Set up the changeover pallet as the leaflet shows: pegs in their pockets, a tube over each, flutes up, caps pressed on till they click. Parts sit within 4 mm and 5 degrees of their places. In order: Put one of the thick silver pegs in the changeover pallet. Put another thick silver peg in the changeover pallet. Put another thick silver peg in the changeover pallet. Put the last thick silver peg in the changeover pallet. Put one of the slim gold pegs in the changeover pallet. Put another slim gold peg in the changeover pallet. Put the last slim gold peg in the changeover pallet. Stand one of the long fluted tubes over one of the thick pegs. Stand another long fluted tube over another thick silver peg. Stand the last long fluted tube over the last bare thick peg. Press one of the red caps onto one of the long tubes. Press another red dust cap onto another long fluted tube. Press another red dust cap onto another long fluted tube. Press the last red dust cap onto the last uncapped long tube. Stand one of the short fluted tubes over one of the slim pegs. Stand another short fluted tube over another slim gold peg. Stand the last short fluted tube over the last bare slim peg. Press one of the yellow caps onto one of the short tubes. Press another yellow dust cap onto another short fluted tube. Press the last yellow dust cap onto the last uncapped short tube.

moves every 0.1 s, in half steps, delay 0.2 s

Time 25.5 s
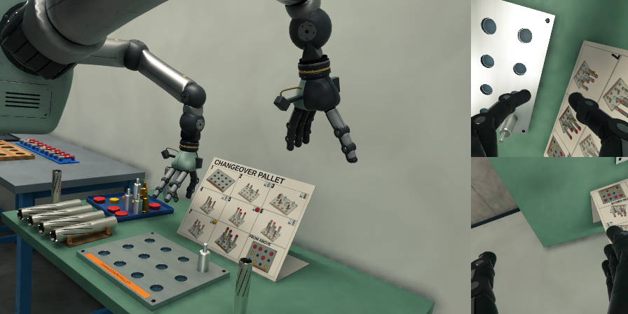C510 R547525449529594519445500584126t500425645i523574647m500574647r477574647e483458374 L465588553497600499552503586045t500532645i523398629m500470646r477398629e408484587

L448498592502500500500e440496538
L446500592e434508538
L446500592e434506534
L446498594500500498500e436496528
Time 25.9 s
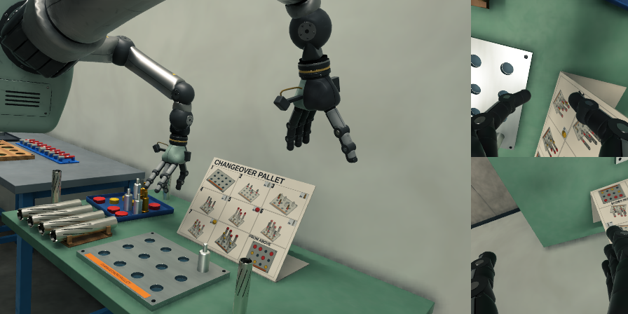C510 R547525448529594519445500584126t500425645i523574647m500574647r477574647e483458373 L454588573497600499552502586045t500532645i523398629m500470646r477398629e393482596

L446498594e439496524
L446498592
L448500590
L448500590502500500500m500499500
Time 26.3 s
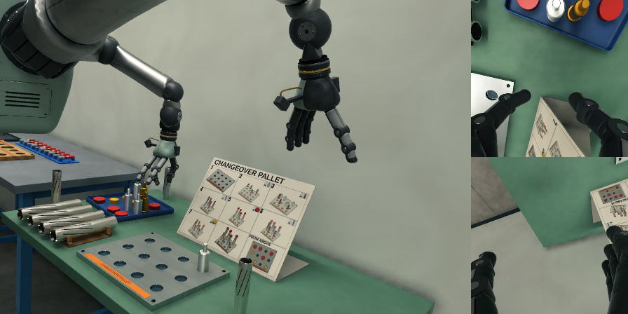C510 R547525449529594519445500584126t500425645i523574647m500574647r477574647e483457373 L443588594498600499552502585045t500532645i523398629m500470646r477398629e378481602

L448498590
L448498592
L448500592
L448504590
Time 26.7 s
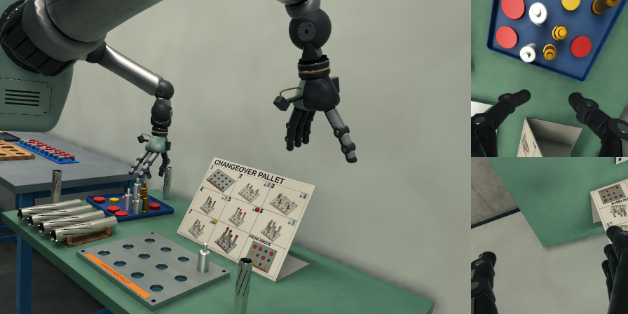C510 R547525449529594519445500584126t500425645i523574647m500574647r477574647e484457373 L432588614498600499552502585045t500532645i523398629m500469646r477398629e367482605

L448506590
L448508590
L448510590502500498500
L449512585e498532500
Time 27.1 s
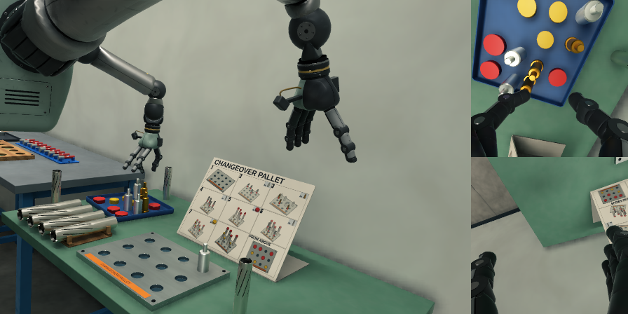C510 R546525449529594519445500584126t500425645i523574647m500574647r477574647e483457373 L421590634499600499552501586046t500532645i523398629m500469646r477398629e363484606

L453520579
L456530569
L477532542
L491530515
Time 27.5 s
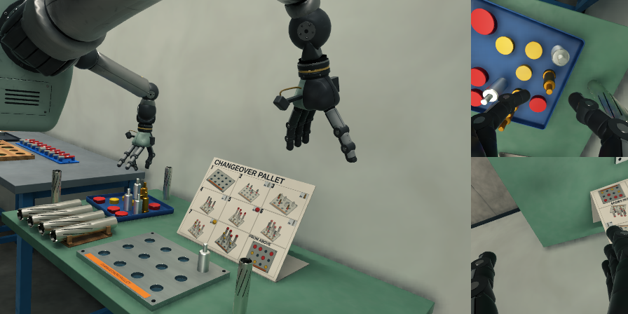C510 R546525449529594519445500584126t500425645i523574647m500574647r477574647e484457373 L410594653500600499552501586046t500532645i523398629m500469646r477398629e364490606

L498518500
hold
hold
hold
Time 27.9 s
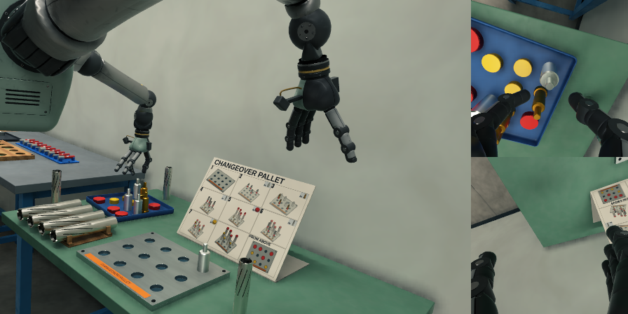C510 R547525449529594519445500584126t500425645i523574647m500574647r477574647e484457373 L408600657500600500552500586046t500532645i523398629m500469646r477398629e366494605

L498518498
L498540498
L498550498
L498552498
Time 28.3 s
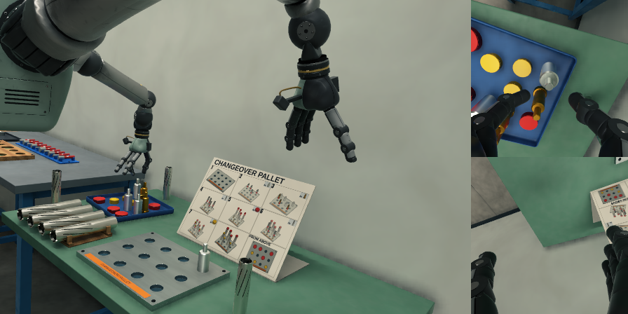C510 R546525449529594519445500584126t500425645i523574647m500574647r477574647e484457373 L408603657500600500552500586046t500532645i523398629m500469646r477398629e368496605

L498546498
L498534498t500499500m500501500
L498518496t500495500m500505500
L498506496t500492500m500508500
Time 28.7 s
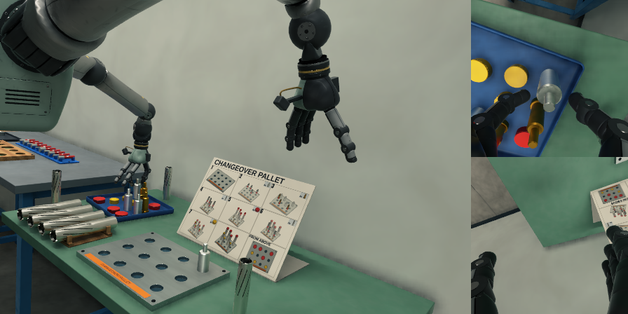C510 R547525449529594519445500584126t500425645i523574647m500574647r477574647e484457373 L408613657499600500552501586046t500532645i523398629m500469646r477398629e372503603

L498500498t500489500m500511500
Lt500494500m500505500
Lt500492498i500502502m500512497r500502502
Lt500483493i500506505m500527488r500506505
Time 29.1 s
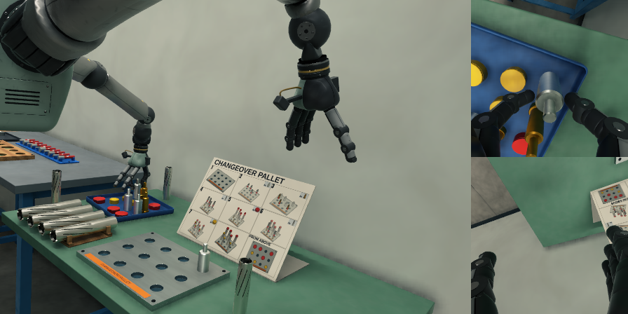C510 R546525449529594519445500584126t500425645i523574647m500574647r477574647e483457373 L408615657500600500552500586030t500524645i523398629m500477647r477398629e372504603

Lt500473487m500540477
Lt500472487i500506505m500540477r500506505
Lt500471487i500506505m500541477r500506505
Lt500472487i500507505r500507505
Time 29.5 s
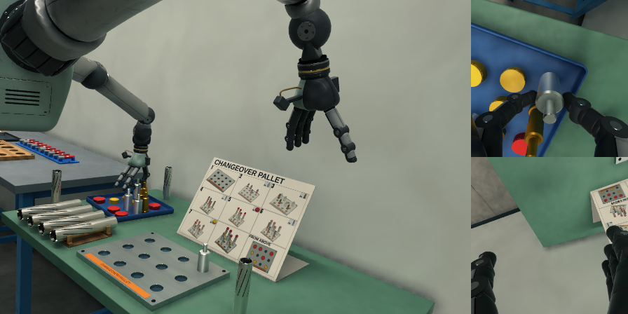C510 R546525449529594519445500584126t500425645i523574647m500574647r477574647e484457373 L408616657500600500552500586025t500522644i523403634m500480646r477403634e372504602

L498494496i500507505r500507505
Lm500541476
Li500505503r500505503
hold
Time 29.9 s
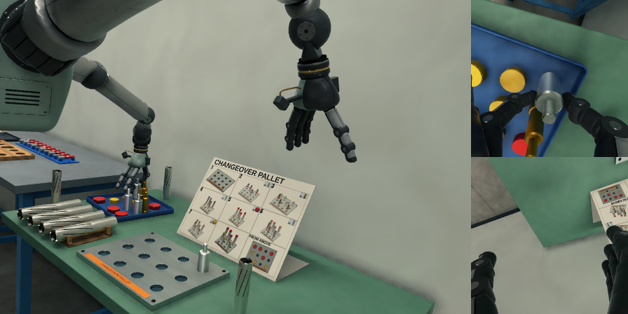C510 R546525449529594519445500584126t500425645i523574647m500574647r477574647e483457373 L408615657500600500552500586025t500522644i523410639m500479646r477410639e372504603

hold
L498476494i500503501r500503501
L497456486
L494442468i500503502r500503502
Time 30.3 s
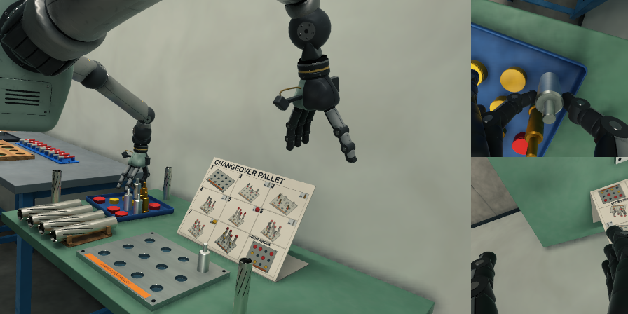C510 R547525449529594519445500584126t500425645i523574647m500574647r477574647e483457373 L408614657499600500552500586025t500522644i523415642m500479646r477415642e371503603

L490440445i500505502r500505502
L491442426
L490446414i500502501r500502501
L492448410i500502501r500502501
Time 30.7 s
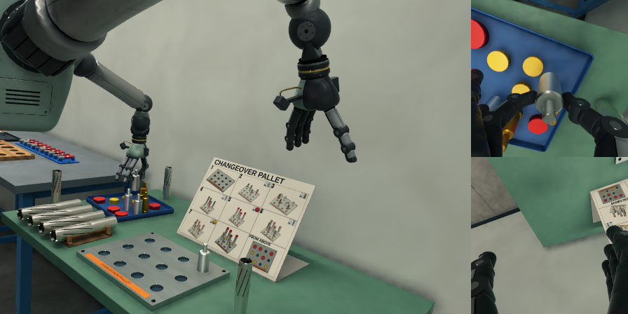C510 R546525449529594519445500584126t500425645i523574647m500574647r477574647e483457373 L407601646500600501552500586025t500522644i523421644m500479646r477421644e356493606

L494450408
L498454408e462478498
L504460406
L514474403498500500500
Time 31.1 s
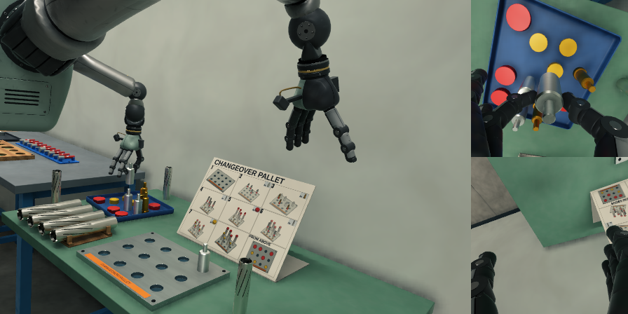C510 R546525449529594519445500584126t500425645i523574647m500574647r477574647e484457374 L406591626500600501552499585025t500522644i523422645m500479646r477422645e343487606

L524486402
L530494400
L536498401
L534500402e550494505
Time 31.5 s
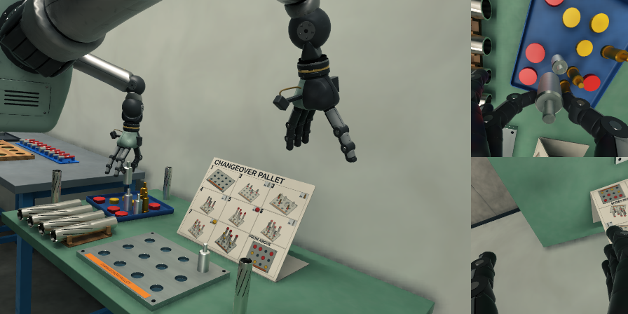C510 R546525449529594519445500584126t500425645i523574647m500574647r477574647e484457374 L410587605500600501552499585025t500522644i523422645m500479646r477422645e344487606

L534498402e560494502
L534496402e562498502
L533498400498500498500e572504495
L534498402e576502493
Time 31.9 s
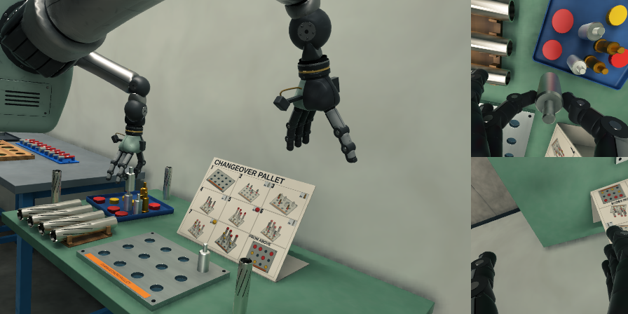C510 R547525449529594519445500584126t500425645i523574647m500574647r477574647e483457374 L418587583499600500552500586025t500522644i523422645m500479646r477422645e356486606

L534498402e583502489
L534498404e589506482
L534498404e593504476
L533498400e602494465
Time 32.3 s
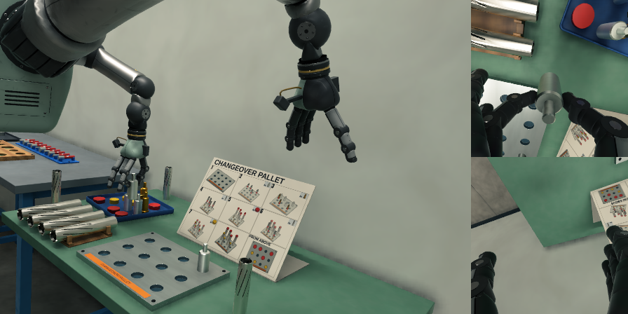C510 R547525449529594519445500584126t500425645i523574647m500574647r477574647e484457374 L426587562500600500552500586025t500522644i523422645m500479646r477422645e374487604

L532498404e601484457
L532498404e599492449
L534500404500500498500e593502448
L540508409e588512440
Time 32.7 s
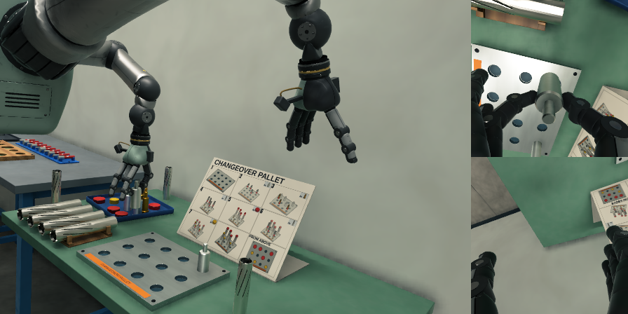C510 R547525449529594519445500584126t500425645i523574647m500574647r477574647e483458374 L433587540499600500552500586025t500522644i523422645m500479646r477422645e397485594

L549516415
L553526420
L561532428
L562536434
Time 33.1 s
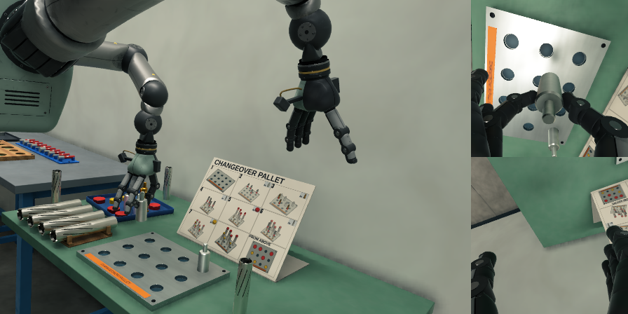C510 R547525448529594519445500584126t500425645i523574647m500574647r477574647e483457374 L444591521499600500552500586025t500522644i523422645m500479646r477422645e415489580

L560536434
L558538436
L551538447e538524433
L532538466
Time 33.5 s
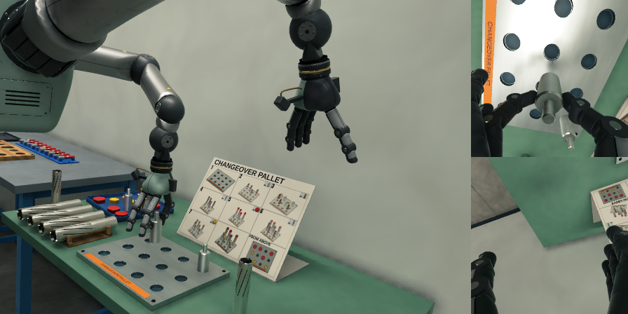C510 R547525448529594519445500584126t500425645i523574647m500574647r477574647e483457374 L458600507499600500552500586025t500522644i523422645m500479646r477422645e427497564

L511532487
L500518498
hold
L496498502
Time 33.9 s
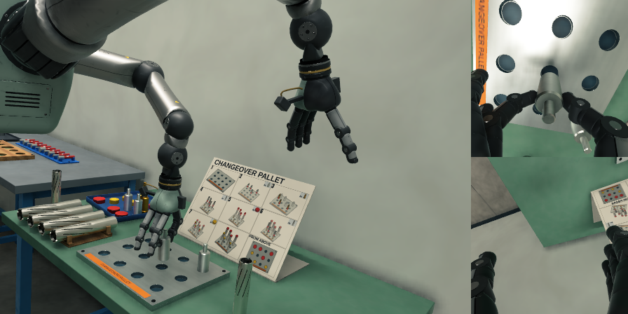C510 R547525448529594519445500584126t500425645i523574647m500574647r477574647e483457374 L463607502499600500552500586025t500522644i523422645m500479646r477422645e430501557

hold
hold
hold
L496498502
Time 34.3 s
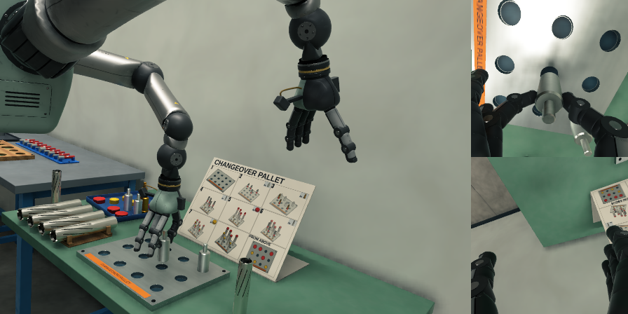C510 R547525448529594519445500584126t500425645i523574647m500574647r477574647e483457374 L463607502500600500552500586025t500522644i523422645m500479646r477422645e430501557

L496500504
hold
L498498502
hold
